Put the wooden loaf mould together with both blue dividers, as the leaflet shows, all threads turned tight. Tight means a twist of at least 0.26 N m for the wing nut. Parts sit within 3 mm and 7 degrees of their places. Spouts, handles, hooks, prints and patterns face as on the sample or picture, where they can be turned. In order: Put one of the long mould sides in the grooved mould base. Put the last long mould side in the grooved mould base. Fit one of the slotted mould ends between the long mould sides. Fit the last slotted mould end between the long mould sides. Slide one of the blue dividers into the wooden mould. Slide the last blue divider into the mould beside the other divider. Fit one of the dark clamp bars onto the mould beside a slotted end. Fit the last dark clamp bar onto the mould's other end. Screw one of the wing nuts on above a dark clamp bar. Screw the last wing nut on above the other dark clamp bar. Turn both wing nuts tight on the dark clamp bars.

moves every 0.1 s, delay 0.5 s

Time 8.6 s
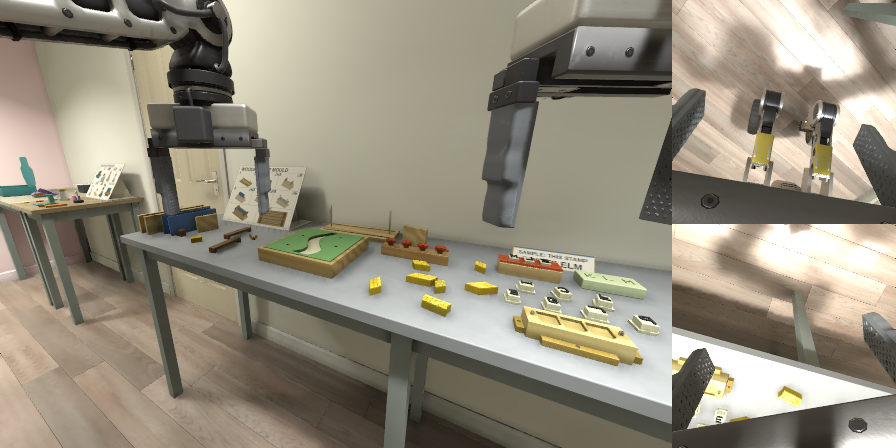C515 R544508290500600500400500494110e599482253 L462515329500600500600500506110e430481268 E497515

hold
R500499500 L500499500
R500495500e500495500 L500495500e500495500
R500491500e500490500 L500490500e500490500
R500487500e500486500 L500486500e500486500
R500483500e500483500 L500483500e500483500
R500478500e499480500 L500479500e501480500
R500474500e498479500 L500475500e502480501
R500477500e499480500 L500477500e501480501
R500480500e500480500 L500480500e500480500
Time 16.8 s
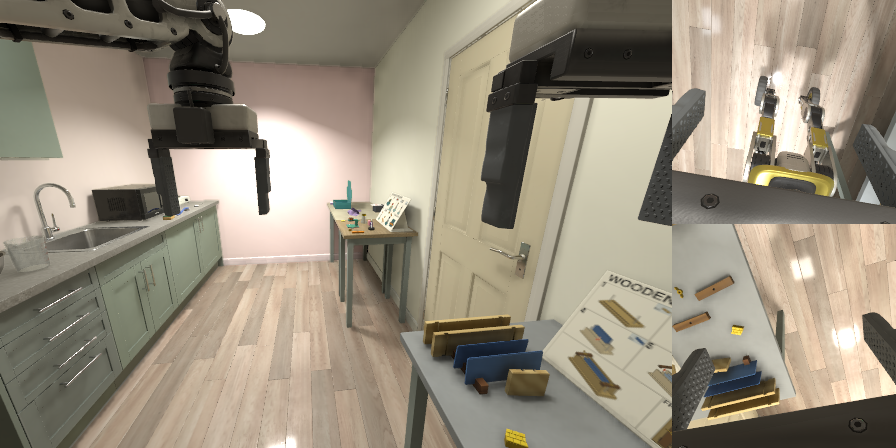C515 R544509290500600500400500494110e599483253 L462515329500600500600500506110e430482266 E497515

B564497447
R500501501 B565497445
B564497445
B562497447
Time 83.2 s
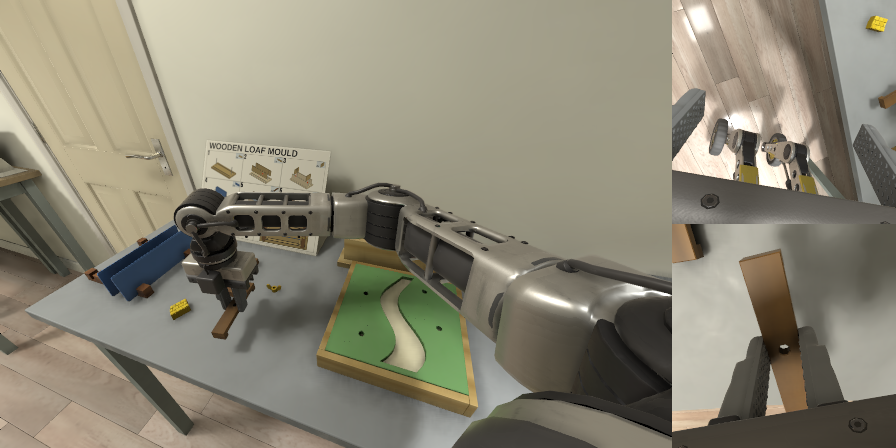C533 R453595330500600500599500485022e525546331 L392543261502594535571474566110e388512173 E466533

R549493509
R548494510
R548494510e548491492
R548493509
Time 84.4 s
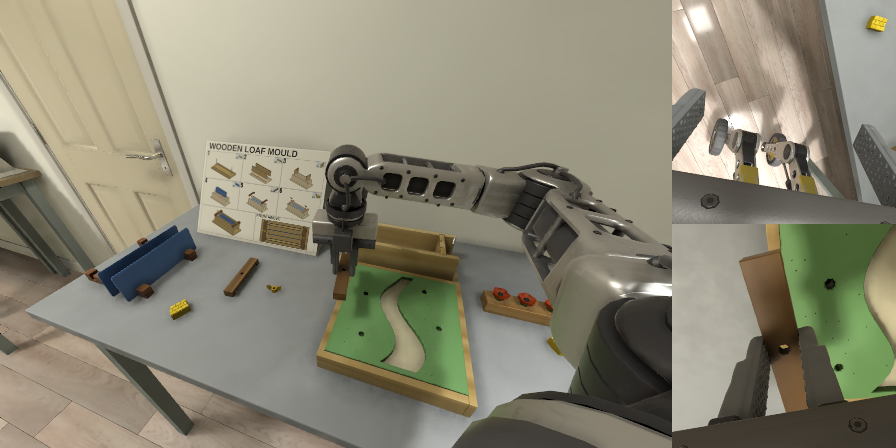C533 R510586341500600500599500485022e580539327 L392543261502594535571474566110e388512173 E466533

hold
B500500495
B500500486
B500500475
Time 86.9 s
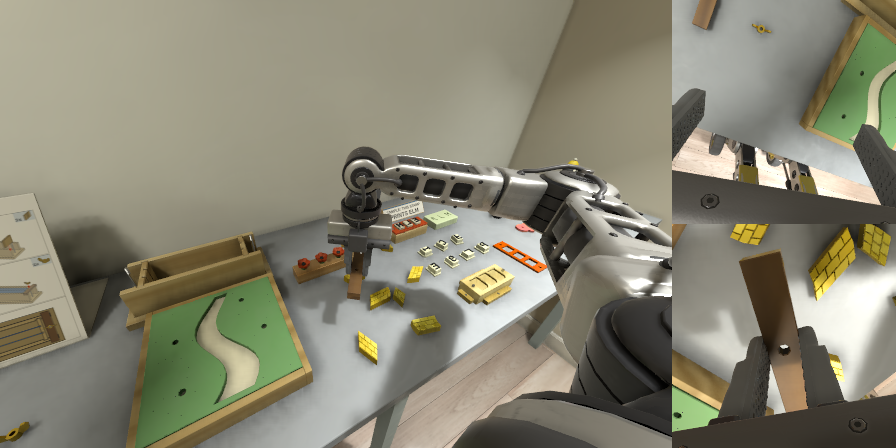C533 R512587342500600500599500484022e582539326 L392543261502594535571474566110e388511173 E466533

B511500499
R499500500 B526500501
B538500501
B543500500
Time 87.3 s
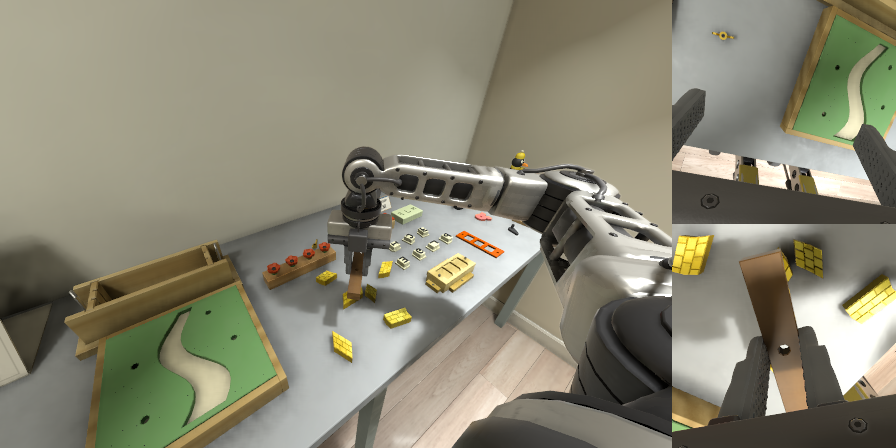C533 R512587342500600500599500484022e582539326 L392543261502594535571474566110e388512173 E466533

B538500499
B524500500
hold
hold
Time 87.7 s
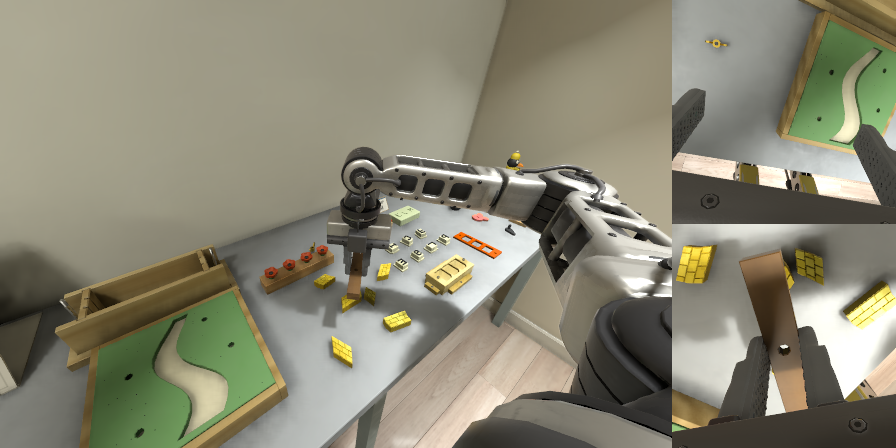C533 R511587342500600500599500485022e582539326 L392543261502594535571474566110e388512173 E466533

hold
hold
hold
hold
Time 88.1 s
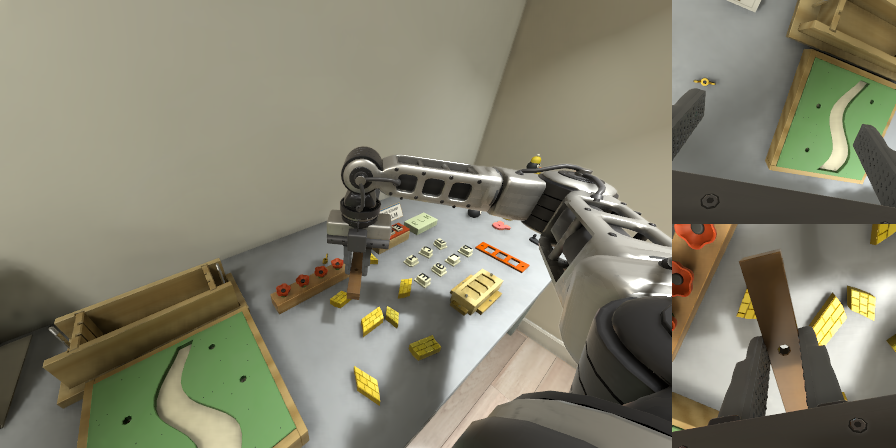C534 R512588341500600499599500485022e582539326 L392543261502594534571474566110e388512172 E466533

hold
E512503
E537509
E571516
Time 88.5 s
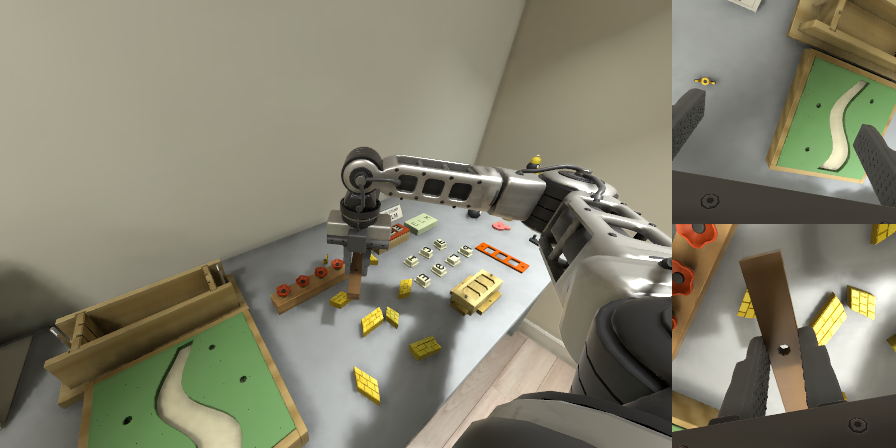C533 R512587342500600500599500485022e582539326 L392543261502594535571474566110e388512173 E466533

E603524
E626529
E638532
E636531
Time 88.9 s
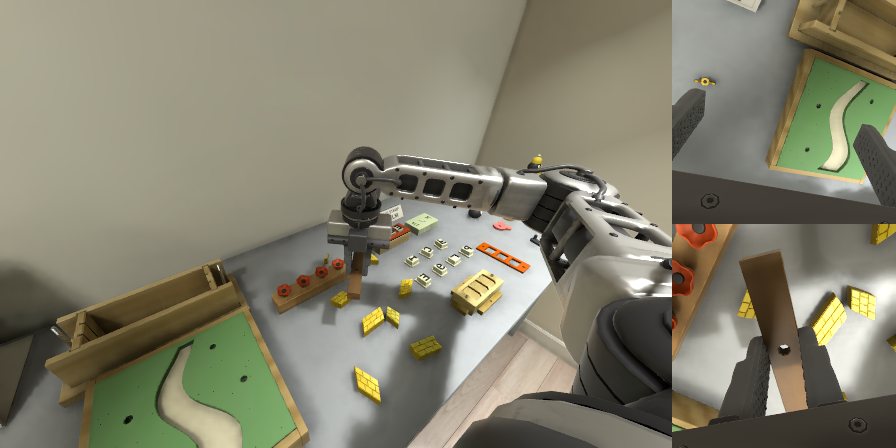C534 R517587341500600500598500480022e587539322 L394542267504594535574474562110e385511179 E469534

E622528
E595522
E560514
hold
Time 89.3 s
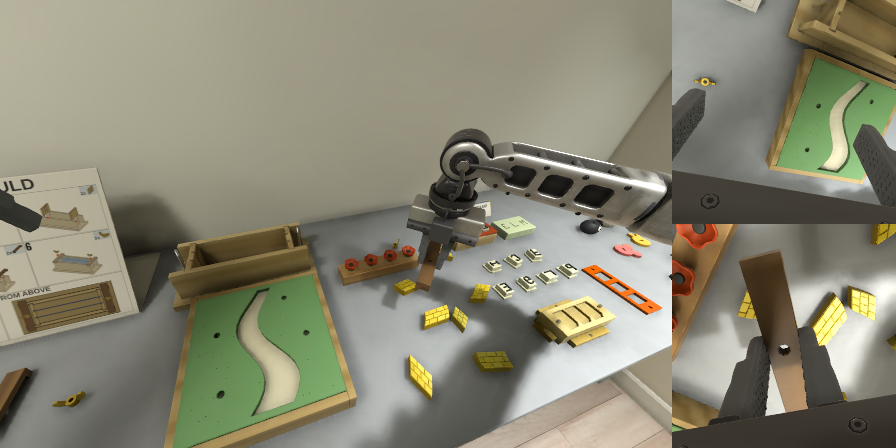C540 R563585326500600500581500441022e618537280 L419540309518594530593474526110e375509232 E493539

hold
hold
hold
hold
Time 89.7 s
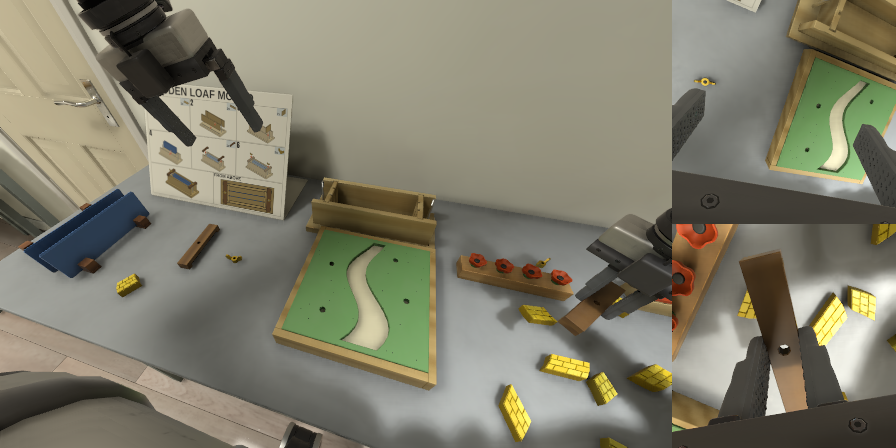C546 R602583285500600500542500409022e628534218 L469538340530594518594474477110e393507295 E522546

hold
L495502501499498500500
L488505503498495500500
L477510506496490501500
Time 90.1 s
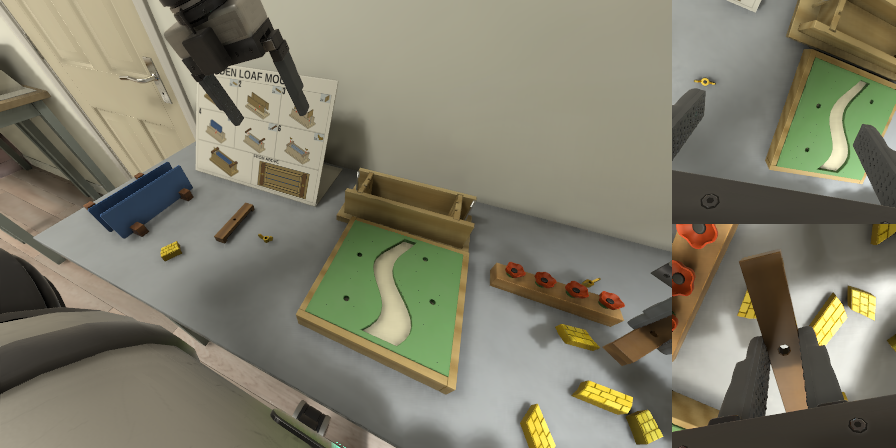C547 R606582279500600500536500407022e627534210 L476538343531594516592474471110e398507302 E526547

L469514509494486501500
L464516510494484501500
L461516511494483501500
L460517511493483501500
L460517511493483502500
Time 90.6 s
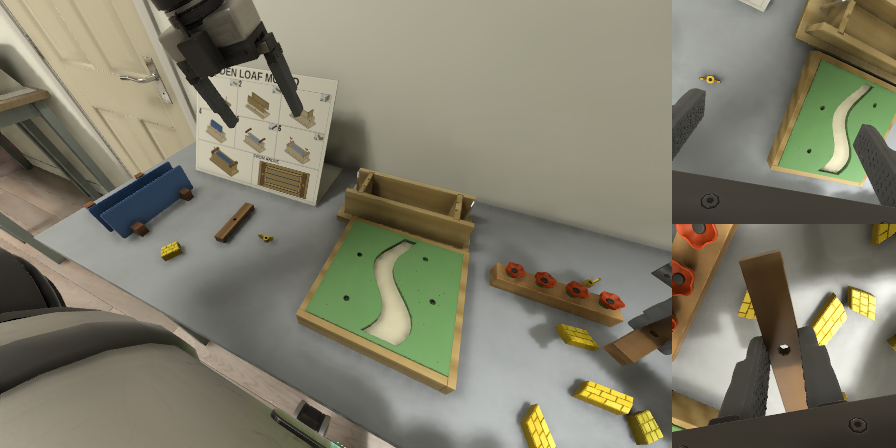C547 R606582279500600500536500407022e627534210 L469541344529595515595474483110e395510301 E526547

L461516511494482502500
L461516511495482502500
L460517511495482502500
L460517511495482503500
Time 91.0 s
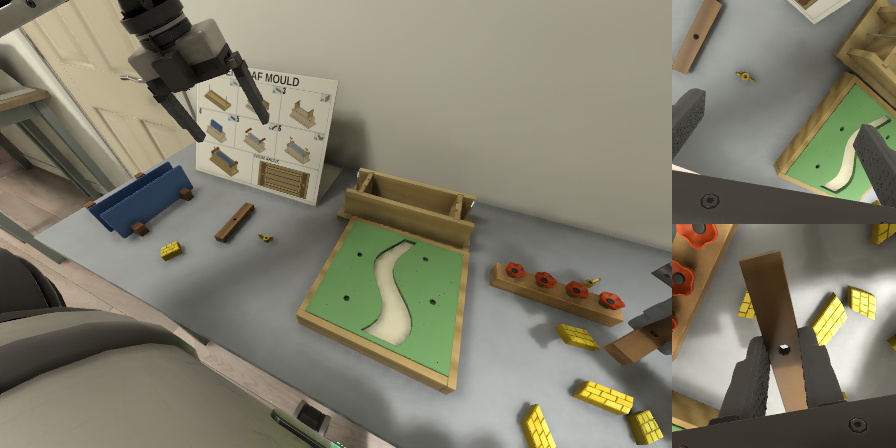C547 R606582279500600500536500407022e627534210 L454547349525596512596474507110e390519296 E526547

L461516510495482503500
L461516510495483503500
L461517511496482503500
L461517511496482503500
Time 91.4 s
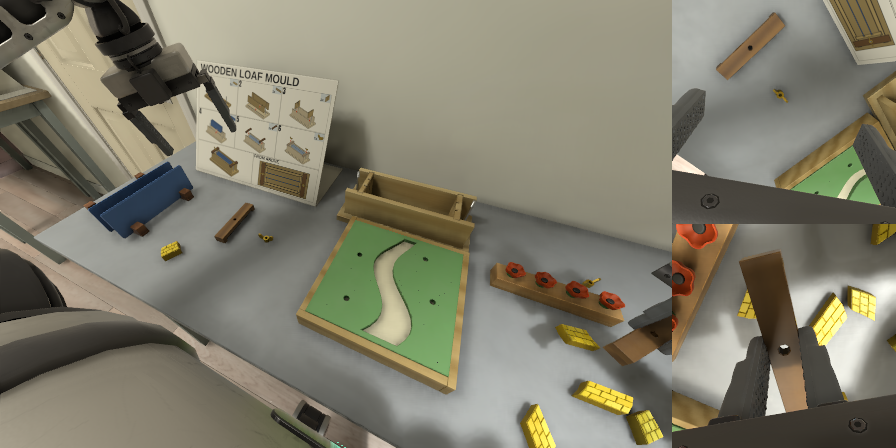C547 R606582279500600500536500407022e627534210 L436555353520598510591478535110e387526292 E526547

L461516511496482503500
L460516511497482503500
L461516511497482503500
L461516511497482503500
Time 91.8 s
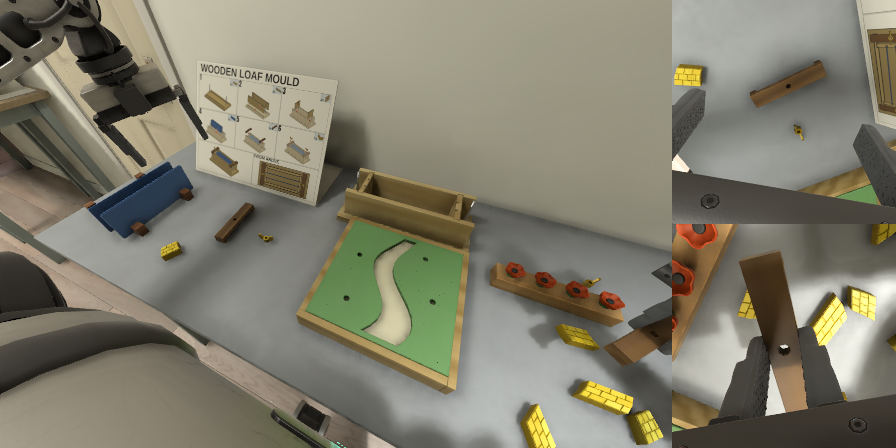C547 R606582279500600500536500407022e627534210 L417563358513599506577486563110e386529290 E526547

L461517511498482503500
L461517511498482504500
L462515510498483504500
L466513510498485503500
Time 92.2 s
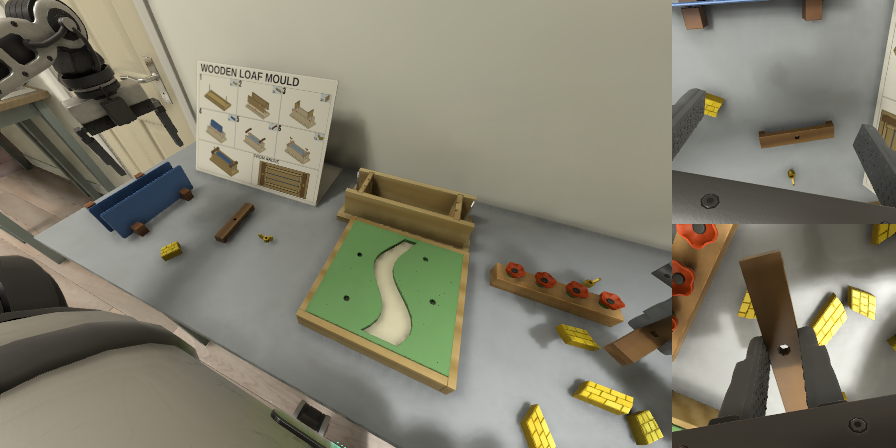C547 R606582279500600500536500407022e627534210 L399570363508600503556493582110e386529291 E526547

L476510507499489503500
L485506505500490502500
L493503502500480501500
L498501501500468500500
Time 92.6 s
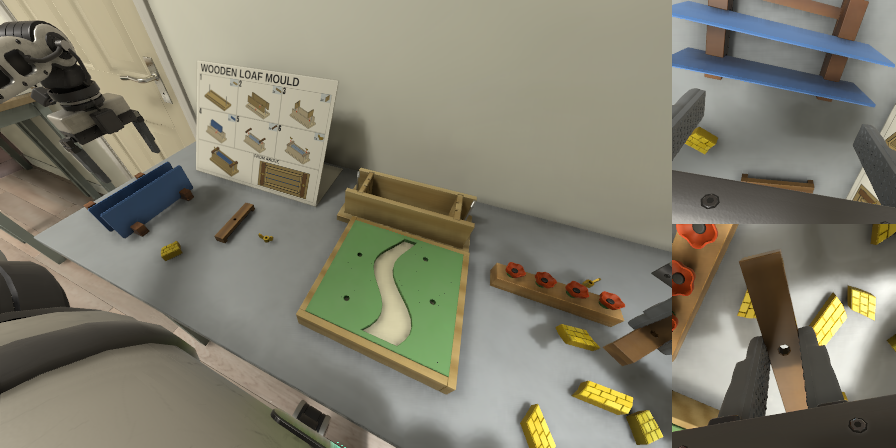C547 R606582279500600500536500407022e627534210 L384577367503600501535498593110e389526295 E526547

L500500500500463500500
L500500500500464500500
L500500500500464500500
L500500500500464500500
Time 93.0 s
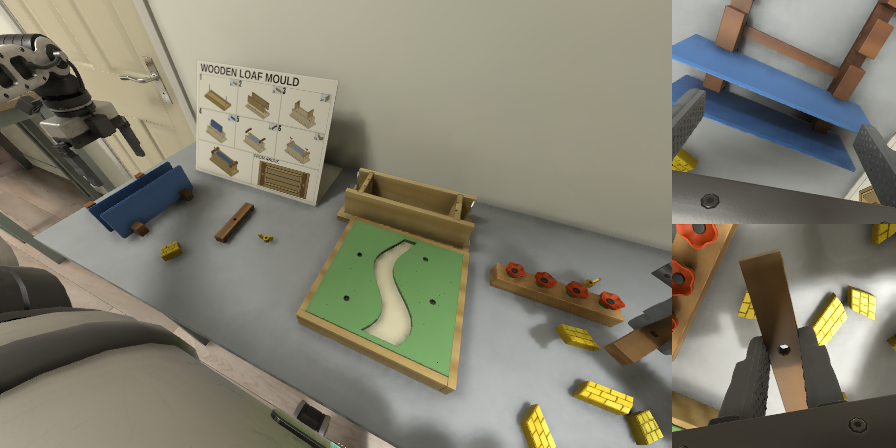C547 R606582279500600500536500407022e627534210 L376580369500600500506500600110e392524299 E526547

L500500500500464501500
L500500500500464500500
L501500500500465500500
L500500500500469500500
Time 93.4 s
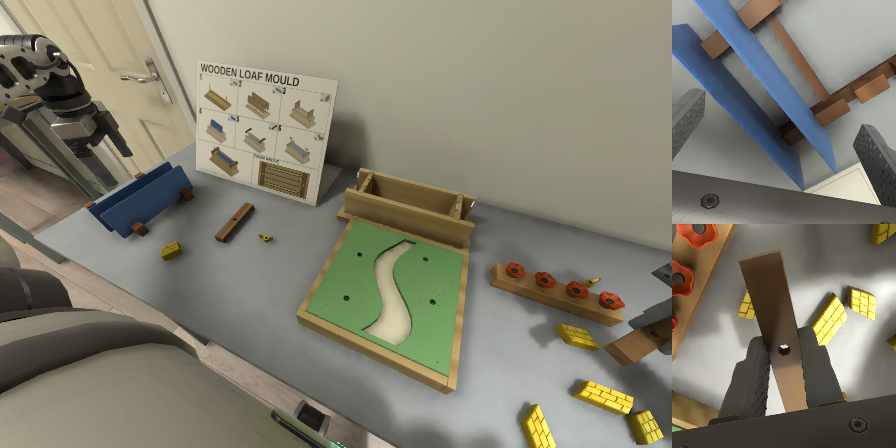C547 R606582279500600500536500407022e627534210 L376580369500600500452500588110e392524299 E526547

L500502500500481500500
L500504500500494500460
L500505500500500500460
L500504500500500500460
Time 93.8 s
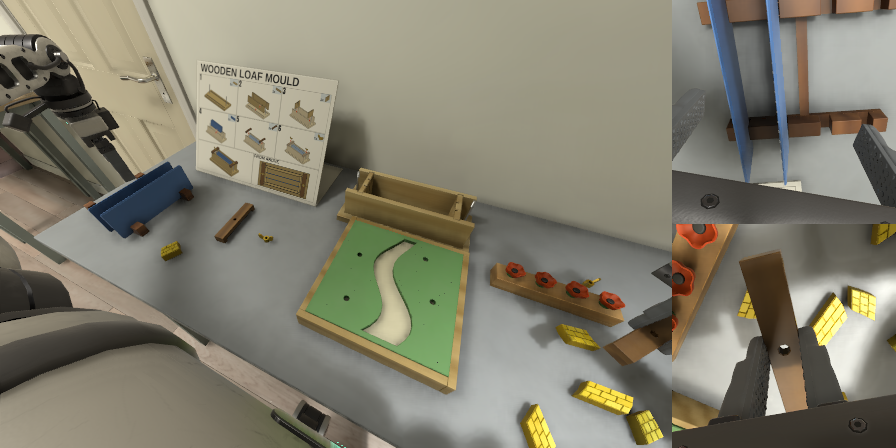C547 R606582279500600500536500407022e627534210 L376580369500600500417500556110e392524299 E526547

L500502500500500500461
hold
hold
hold
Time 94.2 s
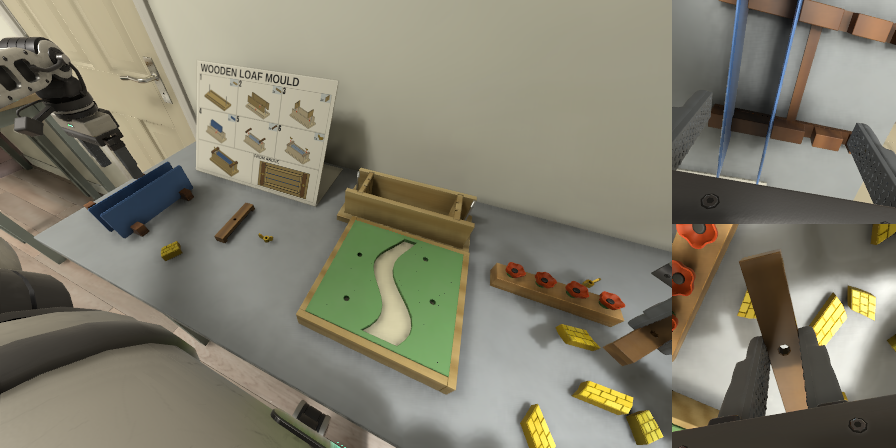C547 R606582279500600500536500407022e627534210 L376581369500600500409500541071e392525299 E526547

hold
L501505498500500500486
L503510497
L502518497
L502524498
L501522499
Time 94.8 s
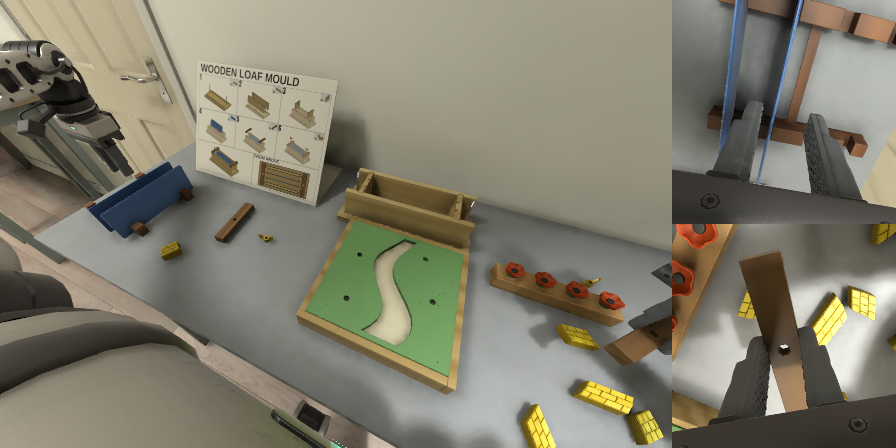C547 R606582279500600500536500407022e627534210 L376582369500600500409500541032e392525299 E526547

L500517500
L500512501
L500509500
hold
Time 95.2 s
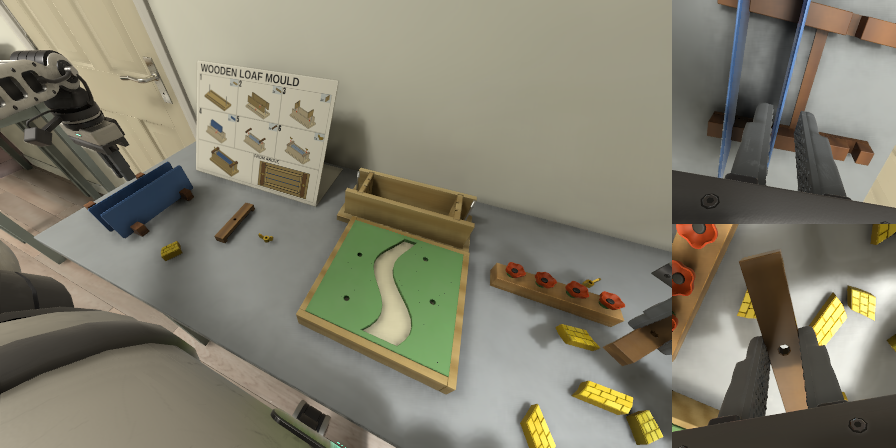C547 R606582279500600500536500407022e627534210 L377589368500600500409500541018e391526298 E526547

L500501500
L500500500500500500482
hold
hold
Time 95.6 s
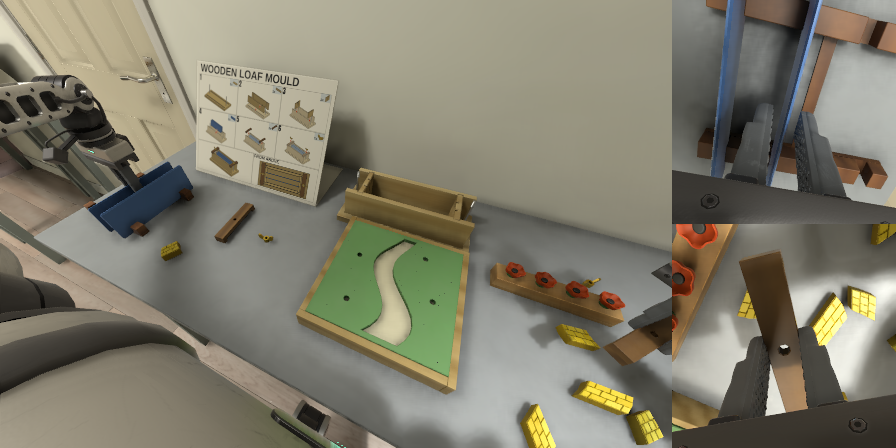C547 R606582279500600500536500407022e627534210 L377595368500600500409500541018e391527299 E526547

hold
hold
L502500499500500499500
hold
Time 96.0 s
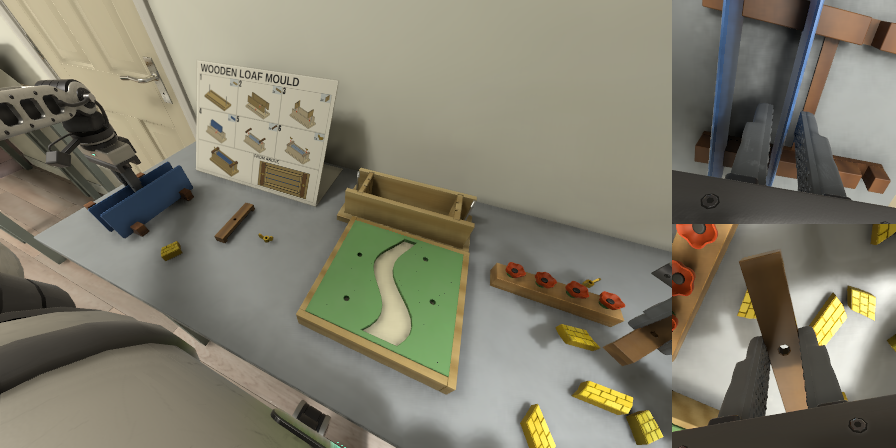C547 R606582279500600500536500407022e627534210 L377595368499600500409500541002e391527299 E526547

hold
L502494499
L502485499
L502470500
L504459500
L509457499500502500500
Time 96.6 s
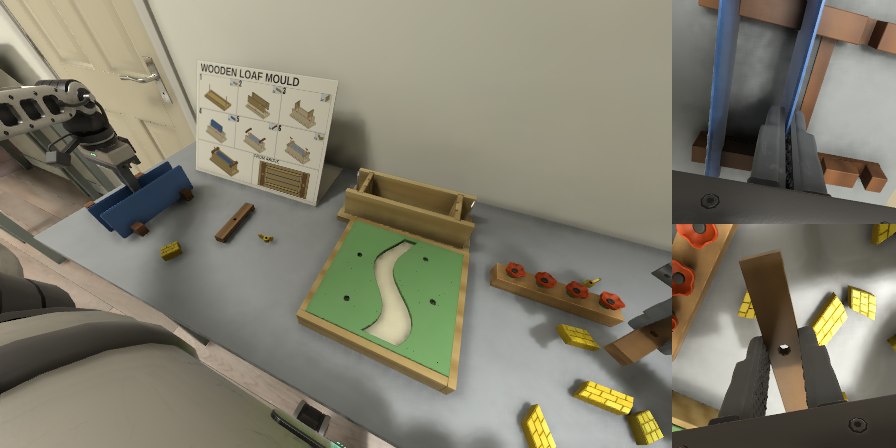C547 R606582279500600500536500407022e627534210 L377595368499600500409499541002e391527299 E526547

L517460498500505500500
L531471497499509500500
L544485496499512500500
L551494496500513500500
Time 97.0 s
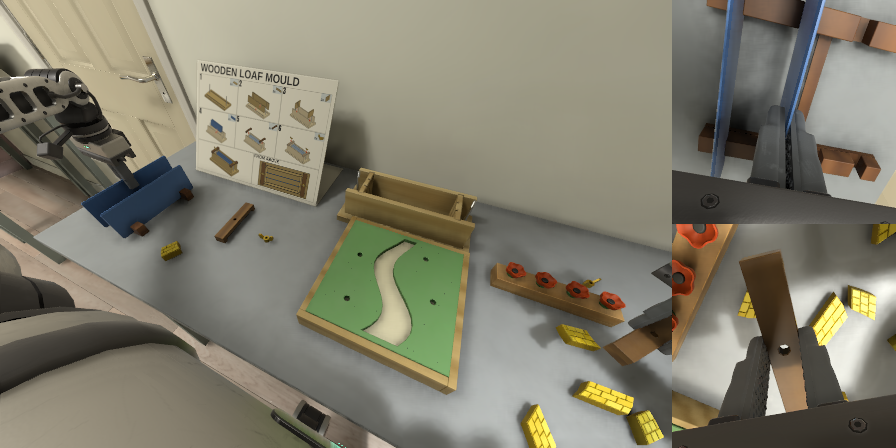C547 R606582279500600500536500407022e627534210 L377584368500600500409500541002e390526297 E526547

L553498495500514500500
L553499495500515499500
L554500495499515499500
L554500495499514499500
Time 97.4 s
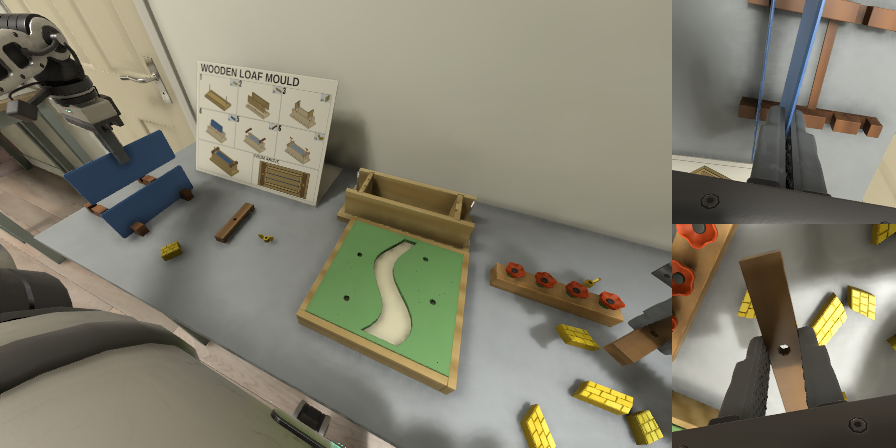C547 R606582279500600500536500407022e627534210 L391571367500600500415500552002e389525295 E526547

L554499495500514500500e511490513
L553499495500515500500e512487514
L553499495500515499500e515487517
L554500495500514499500
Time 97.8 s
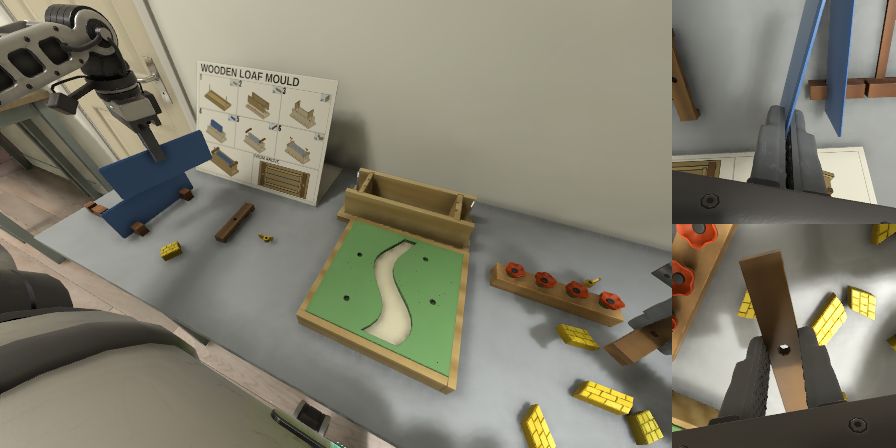C547 R606582279500600500536500407022e627534210 L411570365500600500427499568002e391525297 E526547

L554499495500514500500
L553499496500515500500
L553499496500515499500
L553499495500514499500
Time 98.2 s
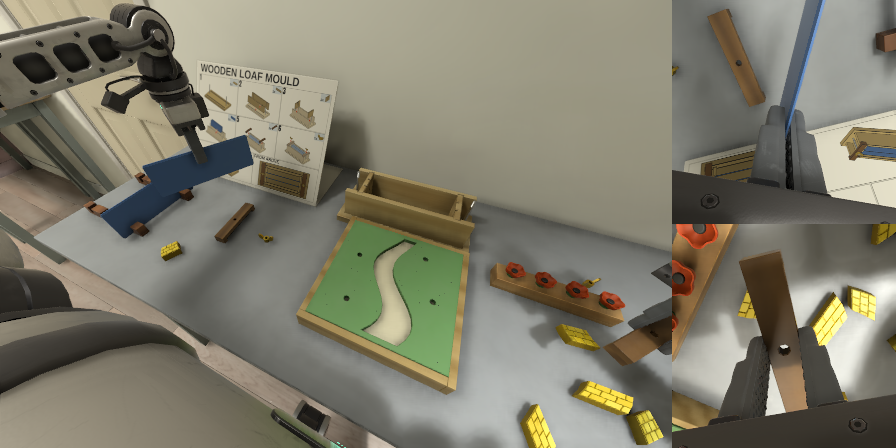C547 R606582279500600500536500407022e627534210 L438570363500600500446500584002e396520304 E526547

L553499495500514499500e535488521
L554499495500514500500e537488519
L553498495500514500500e539492518
L553499495500515499500e541494516
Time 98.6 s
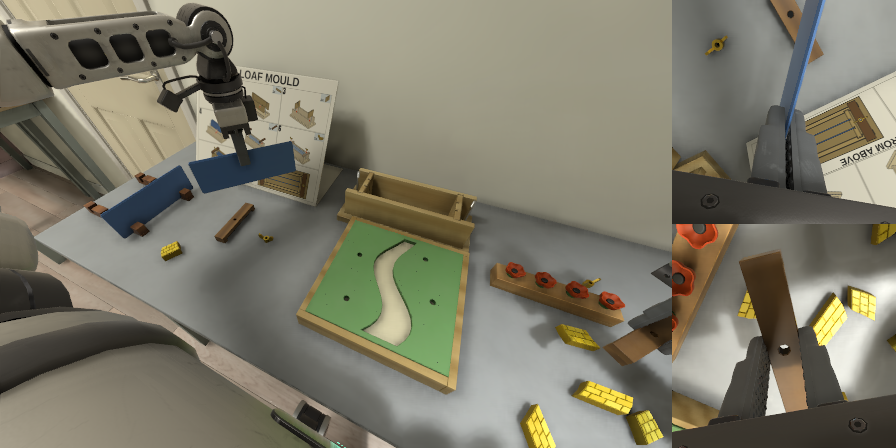C547 R606582279500600500536500407022e627534210 L462570361500600500466500594002e407515314 E526547

L553500496500515499500
L553499496500514500500
L553499495500514500500
L553499495501515499500
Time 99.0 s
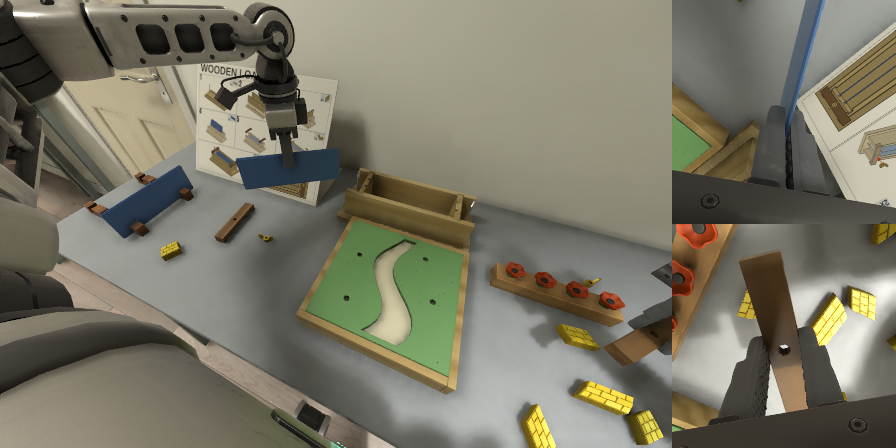C547 R606582279500600500536500407022e627534210 L483570359499600500485500599002e423510323 E526547

L553499495501515499500
L553499496500514500500
L551500496500513500500
L543500496500512499500
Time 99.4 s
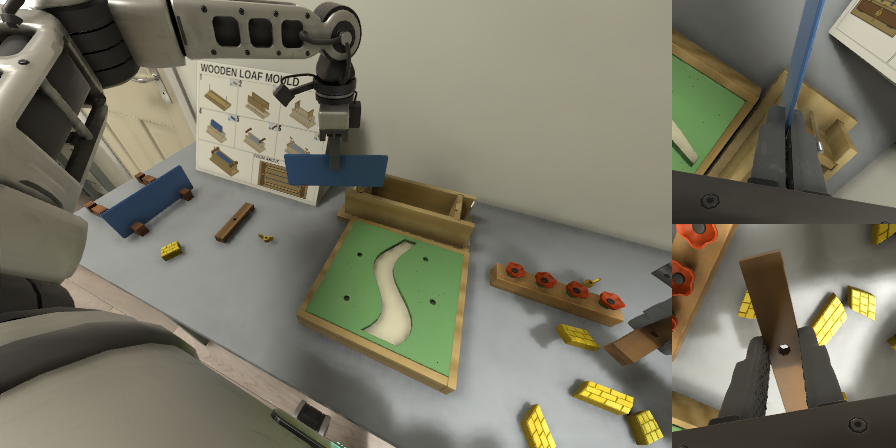C547 R606582279500600500536500407022e627534210 L506569357499600499507501600002e444509328 E526547

L533501497501509499500
L520504498501505500500
L509505499500502500500
L502503500
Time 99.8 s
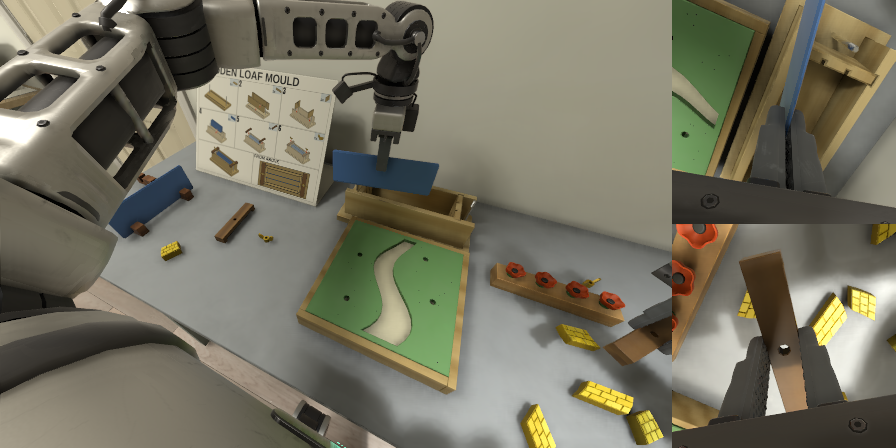C547 R606582279500600500536500407022e627534210 L530569355499600500529501596002e466511328 E526547

hold
hold
hold
L499504502
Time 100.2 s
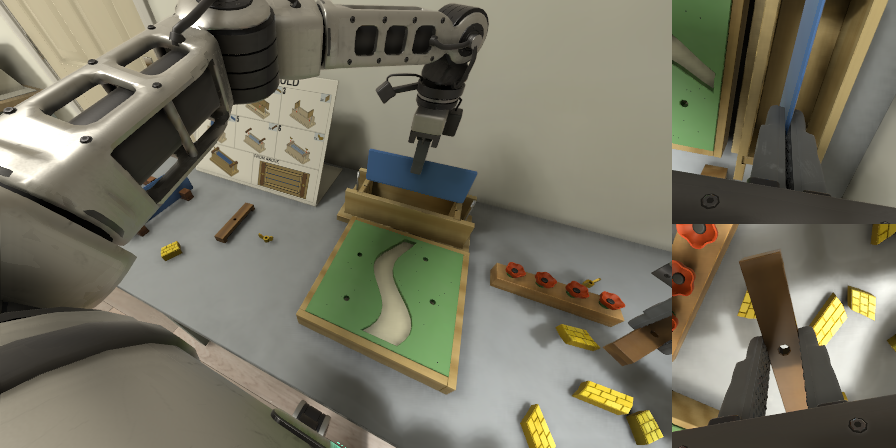C547 R606582279500600500536500407022e627534210 L543570354500600500540500592002e476513326 E526547

L499508504
L499509503
L500508501
L500508500
L500510500
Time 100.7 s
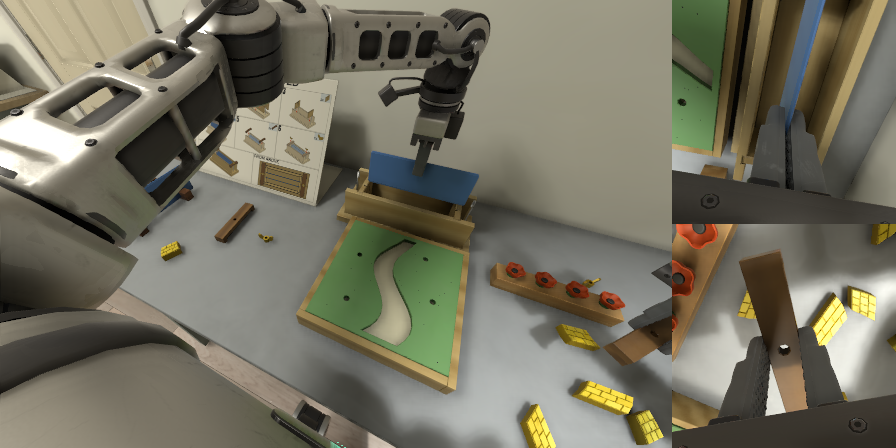C547 R606582279500600500536500407022e627534210 L543571354500600500540500592002e476514326 E526547

L500515500
L500521499
L500523499
L500523500e502507500
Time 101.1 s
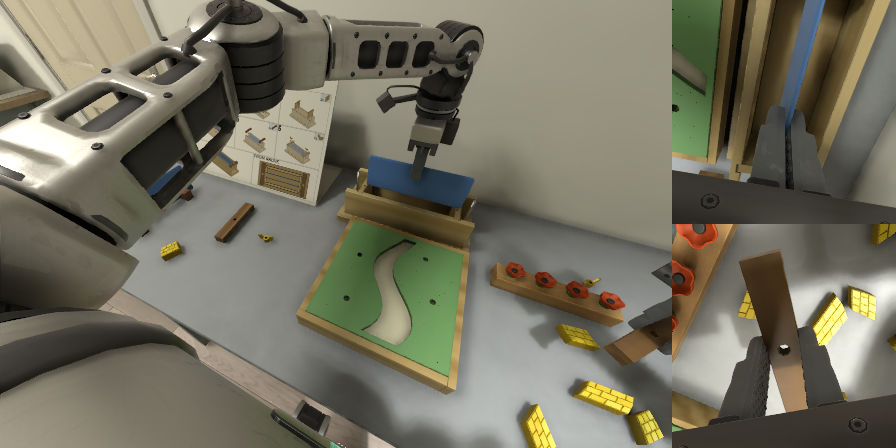C547 R606582279500600500536500407022e627534210 L543575355500600500540500592002e477516326 E526547

L500520500e503506500
L500516500
L500512500
L500508500
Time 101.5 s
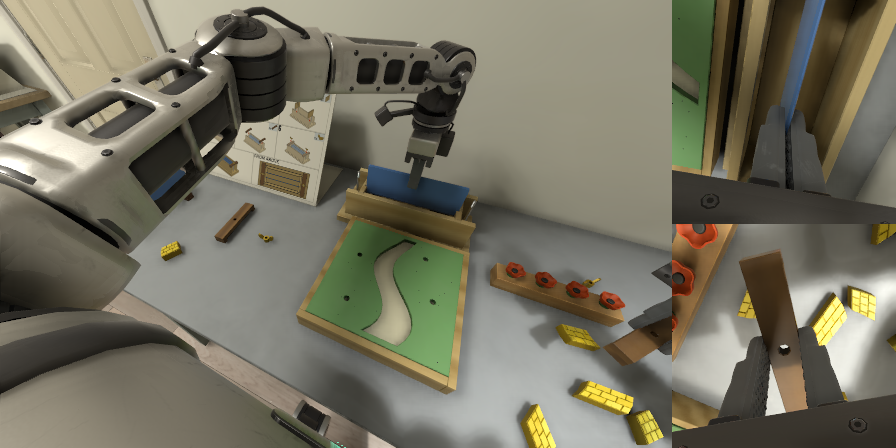C547 R606582279500600500536500407022e627534210 L542582355500600500540500592002e477520327 E526547

hold
hold
L500500500
hold
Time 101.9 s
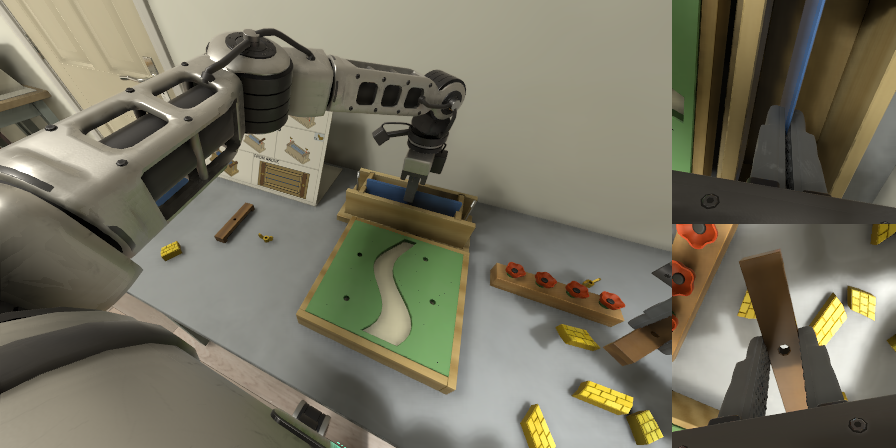C547 R606582279500600500536500407022e627534210 L542591355500600500540500592002e477523327 E526547

hold
hold
L500501500
hold
hold
L500501500
L500502500
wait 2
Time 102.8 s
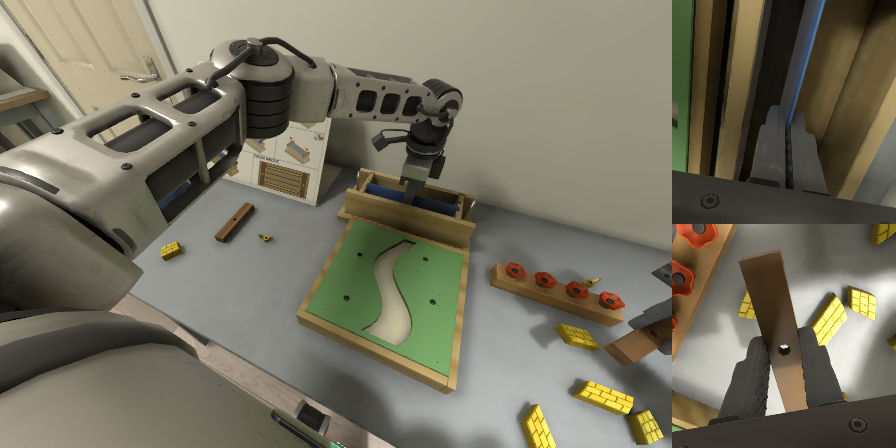C547 R606582279500600500536500407022e627534210 L542592355500600500540500592002e478523327 E526547

L500502500500500500514
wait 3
L500496500
L500490500
L499481500
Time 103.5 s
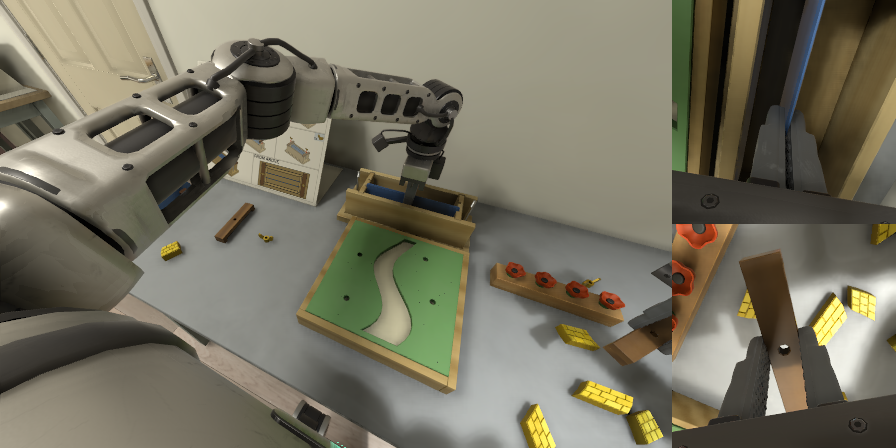C547 R606582279500600500536500407022e627534210 L542593355500600500540500592016e478524327 E526547

L498472500
L491473501500498500500
L480482502500494500500
L467491502500490500516
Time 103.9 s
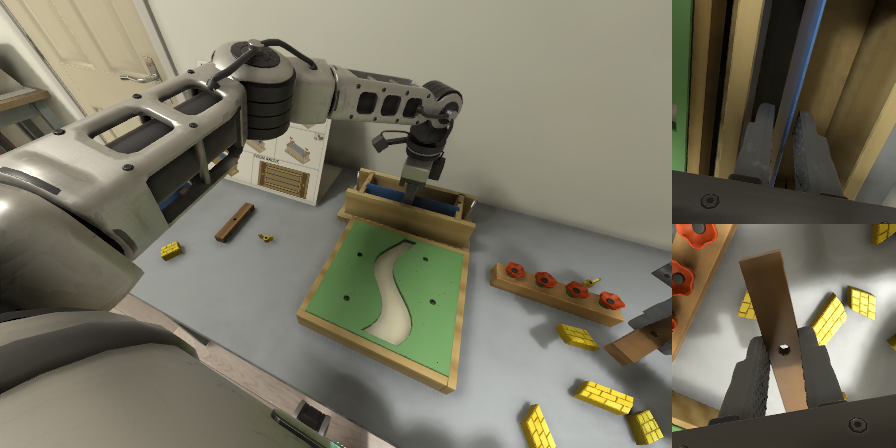C547 R606582279500600500536500407022e627534210 L542592355500600500540500592016e478523327 E526547

L455497503500487500500
L449499504500486500500
L447500504499485500500
L447500504499485500500
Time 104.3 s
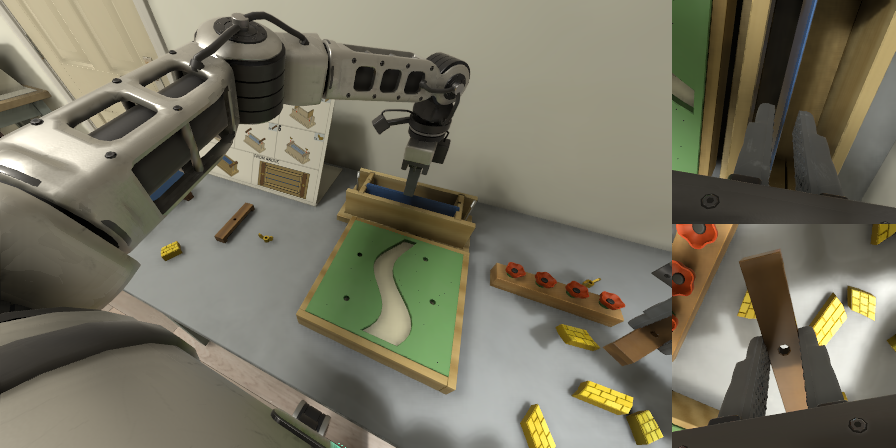C547 R606582279500600500536500407022e627534210 L539581355500600500538500592016e472517328 E526547

L447500503500485500500
L447500503500485501500e455497491
L447500504500485501500e457497488
L447500504499485500500
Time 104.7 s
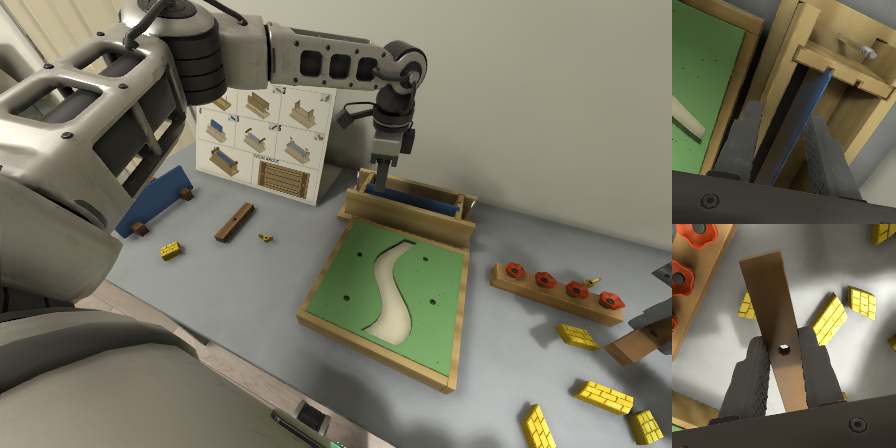C547 R606582279500600500536500407022e627534210 L520580357500600501519499598032e450514330 E526547

L447500504499485500500
L447500504500485501500
L447500503500485501500
L447500503500485500500
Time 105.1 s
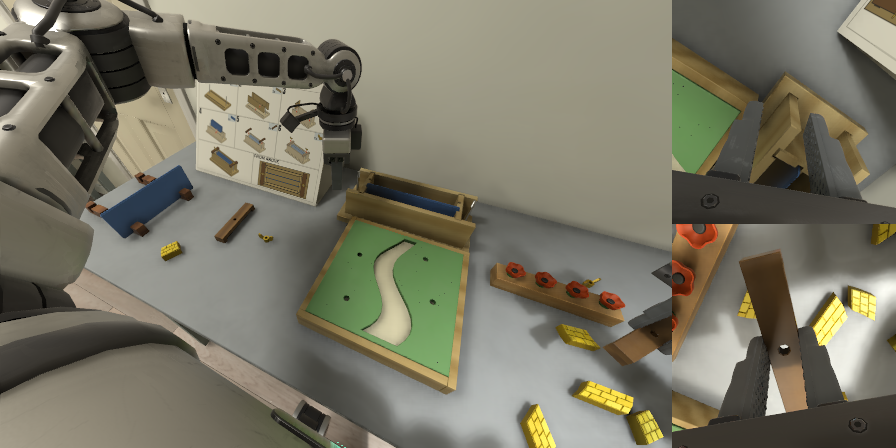C547 R606582279500600500536500407022e627534210 L496580358500600501495499600032e429513326 E526547

L447500504500484500500
L447500504500485501500
L447500504500485501500
L448500504500485500500
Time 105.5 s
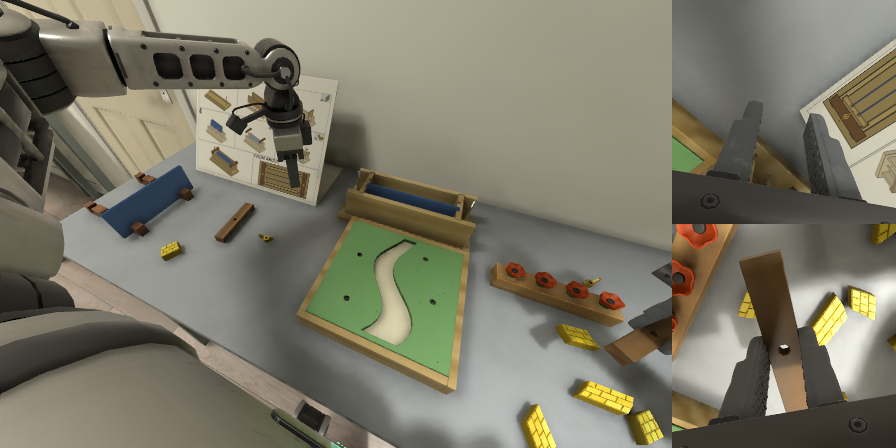C547 R606582279500600500536500407022e627534210 L469580360500600500470500595032e411516317 E526547

L447500504500485500500
L447500503500485500500
L447500503500485501500
L447500504500485501500
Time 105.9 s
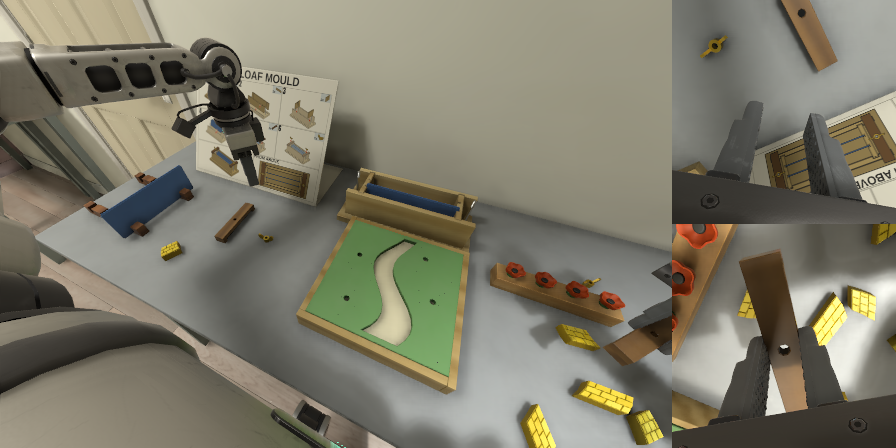C547 R606582279500600500536500407022e627534210 L448580361500600500451500587032e398521307 E526547

L447500504499485500500
L448500504500485500500
L448500504500485501500
L453500503500486501500
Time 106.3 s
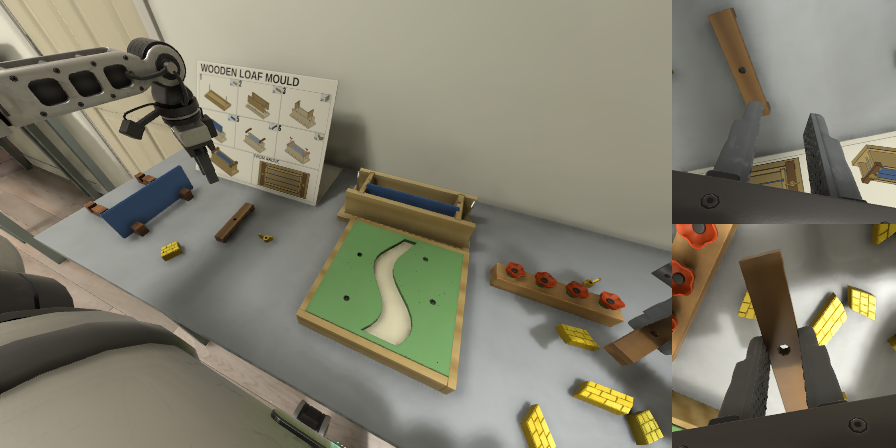C547 R606582279500600500536500407022e627534210 L422580363500600500429500571032e390525297 E526547

L462501503500489501500
L474503502500493501500
L487505501501497500500
L496505501501499500500
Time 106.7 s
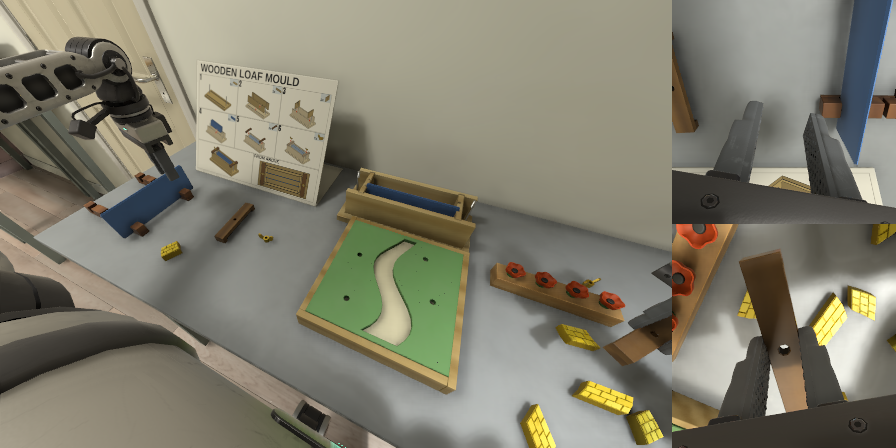C547 R606582279500600500536500407022e627534210 L401580364500600500417500555032e388527293 E526547

hold
hold
L500500500
hold
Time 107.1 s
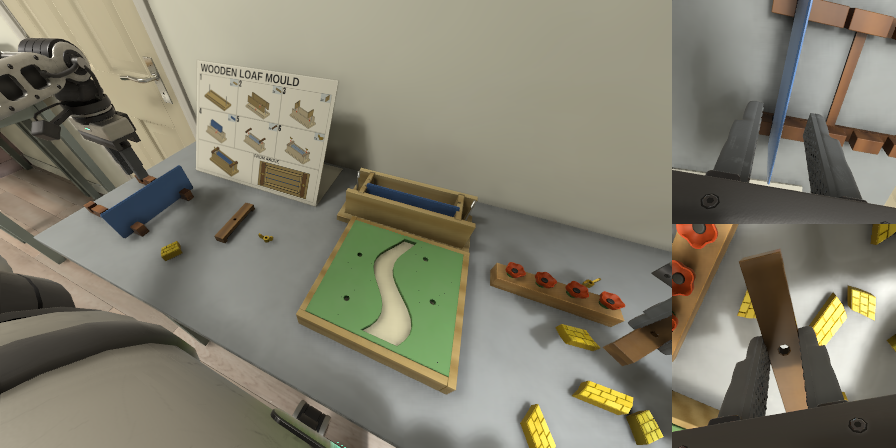C547 R606582279500600500536500407022e627534210 L387581365500600500409500542032e388528292 E526547

L501502499500499500486
L502507498
L502514498
L502522498
L501524499
